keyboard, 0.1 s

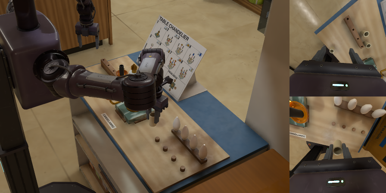R 43 1021 1138, 0 100 0, 77 0 -63, 28. L -275 1014 1682, 0 100 0, 99 0 -16, 78. Base. Camera 2022, 1 62 78, 100 -1 0

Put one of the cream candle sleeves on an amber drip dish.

R> a2 r13 w24 x28
